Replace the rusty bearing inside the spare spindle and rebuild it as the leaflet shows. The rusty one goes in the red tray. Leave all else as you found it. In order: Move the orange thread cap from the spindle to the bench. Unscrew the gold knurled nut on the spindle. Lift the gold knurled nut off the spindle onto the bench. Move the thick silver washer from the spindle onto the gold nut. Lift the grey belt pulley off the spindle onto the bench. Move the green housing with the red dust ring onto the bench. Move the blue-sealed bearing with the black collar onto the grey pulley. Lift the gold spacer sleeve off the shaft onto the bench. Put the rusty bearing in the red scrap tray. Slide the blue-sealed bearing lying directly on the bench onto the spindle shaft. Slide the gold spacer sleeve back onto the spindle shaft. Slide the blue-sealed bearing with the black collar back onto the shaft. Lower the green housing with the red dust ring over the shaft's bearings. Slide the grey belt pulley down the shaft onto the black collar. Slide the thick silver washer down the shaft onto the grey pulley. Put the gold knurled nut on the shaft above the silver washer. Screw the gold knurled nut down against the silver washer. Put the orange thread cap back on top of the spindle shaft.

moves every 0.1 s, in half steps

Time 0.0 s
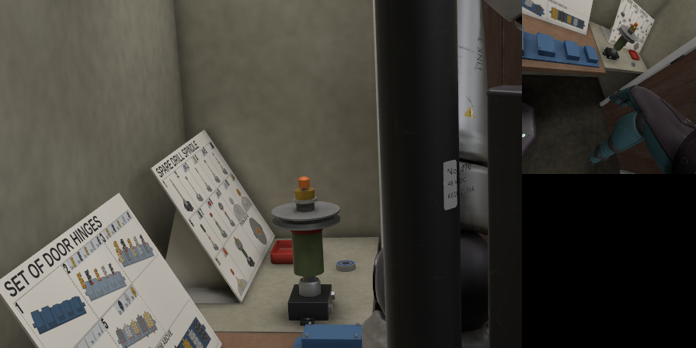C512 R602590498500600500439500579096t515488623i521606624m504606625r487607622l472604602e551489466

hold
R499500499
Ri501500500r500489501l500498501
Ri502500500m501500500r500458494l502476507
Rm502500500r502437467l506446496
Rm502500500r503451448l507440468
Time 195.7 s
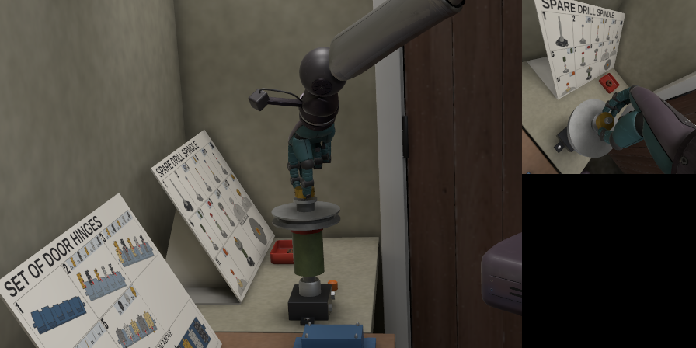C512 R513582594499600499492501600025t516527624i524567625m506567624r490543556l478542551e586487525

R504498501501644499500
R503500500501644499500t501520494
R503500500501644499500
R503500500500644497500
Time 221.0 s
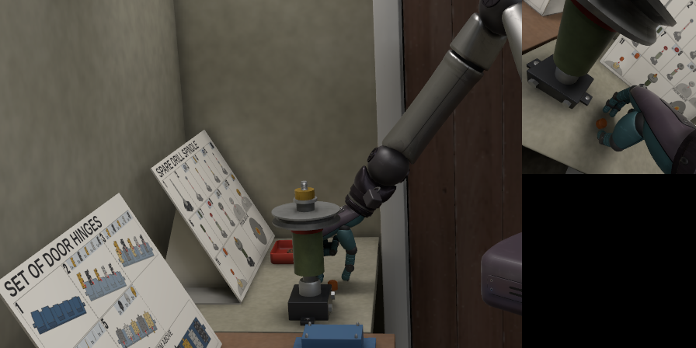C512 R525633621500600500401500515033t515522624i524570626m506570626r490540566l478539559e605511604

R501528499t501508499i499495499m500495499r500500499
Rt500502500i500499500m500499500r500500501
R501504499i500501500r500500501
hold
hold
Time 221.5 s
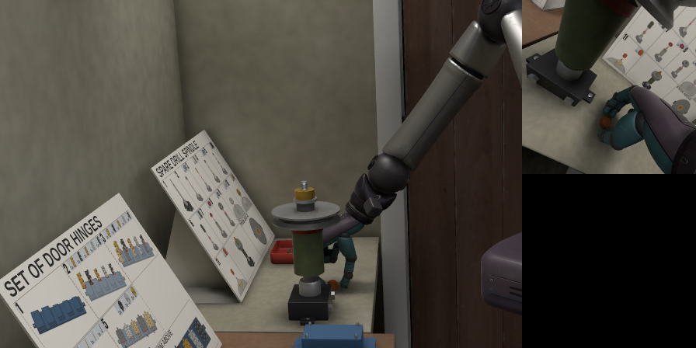C512 R525636621500600500401500515029t515525624i524569626m506569626r490540566l478539559e606514607

Rt500511500i500488500m500489500
R504498498500498500500t500505499i500497499m500497499r500500499
Rt500503500i500496500m500496500
Rt500503500i500495500m500495500
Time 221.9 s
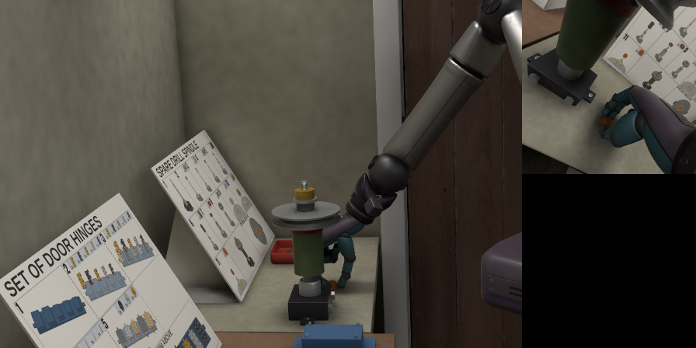C512 R525636621500600500401500515018t515531624i524564625m506564625r490540566l478539559e606514607

Rt500502500i500495500m500495500
Rt500504500i500495499m500496499
Rt500506499i499497499
R501496499t501514496i498494498m500494497r500500498l501501498
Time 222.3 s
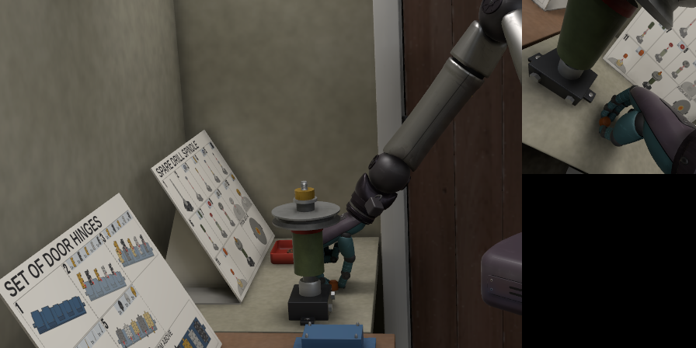C512 R525636621500600500401500515013t515532625i524559626m506559626r490540566l478539559e606514607

R501478499t502520493i498491497m500491496r500500497
R501454499500502500500t502519493r500500497l501501497
R501420499t502519493i498489496m500490496r500500497
R501390499r500500497l500500498
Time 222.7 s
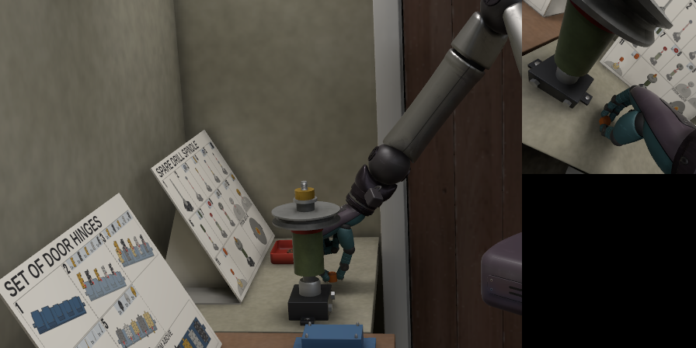C512 R525630621500600500401500515010t515534624i524559626m506559625r490540562l479540556e606509603

R501368499r500500497l500500498e490404391
R500358497e492408381
R497356492500498500500r500501497l500501498e496420380
R495354485500496500500
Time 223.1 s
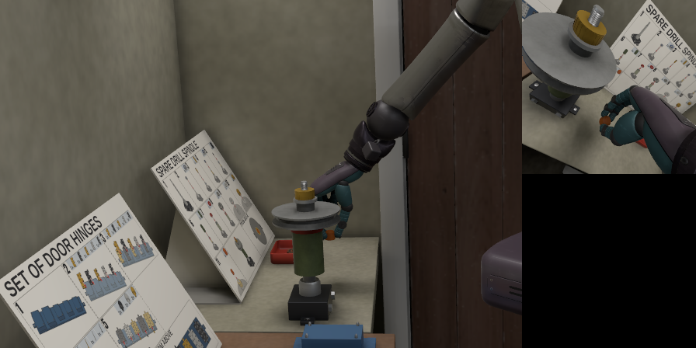C512 R525608620500600500401500515010t515534624i524559625m507559625r490540559l479540553e605494584

R491358472500492500500
R485360461500490500500r499501498l500501498
R479368447499488499500
R473378433499486499500
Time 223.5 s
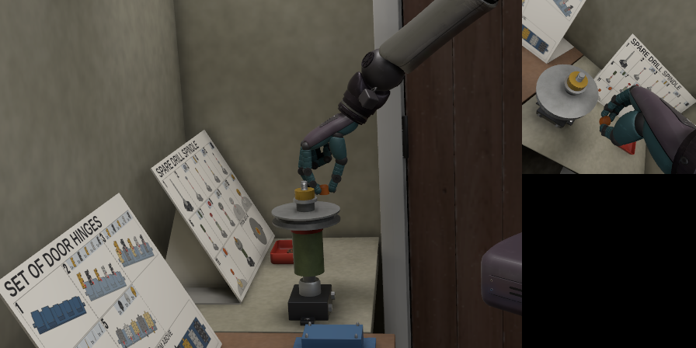C512 R523584615500600501401500510010t515534624i524559625m507559625r490542556l478542551e607485567

R464406413499484499500r500502499
R458438402500482500500
R460474406500484500500
R469498426500488500500
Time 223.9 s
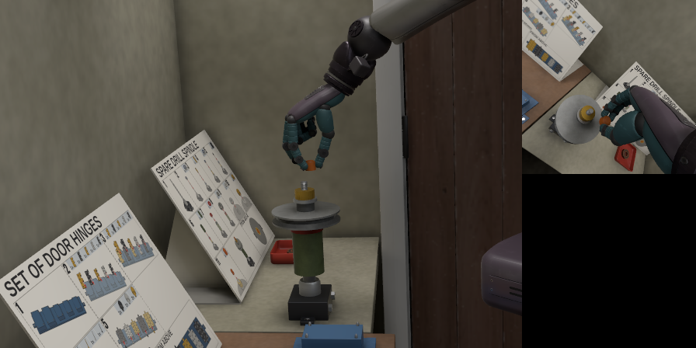C512 R516572600500600501400500501010t515534624i524559625m507559625r490543556l478542551e609482557

R482506455
hold
hold
R503500497499500501500
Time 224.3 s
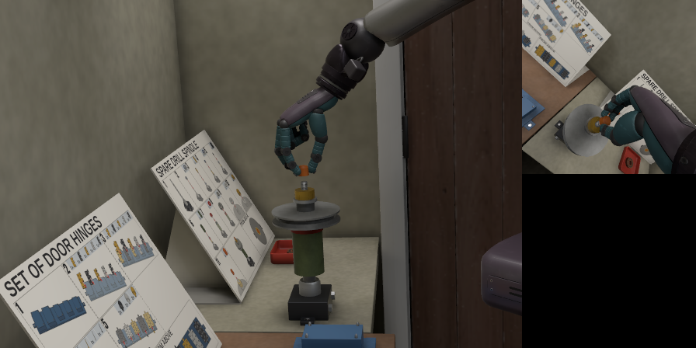C512 R513573595500600500400500498010t515534624i524559625m507559625r490543556l478542551e608482556

hold
hold
hold
R503500500504500501500
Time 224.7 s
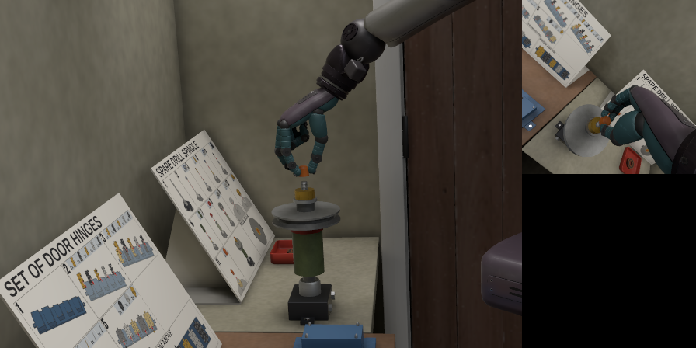C512 R513573594500600500400500498010t515534624i524559625m507559626r490543556l478542551e608482556

R503502500506500503500
R504506498510500504500
R504508498509500505500
R504514498507500504500
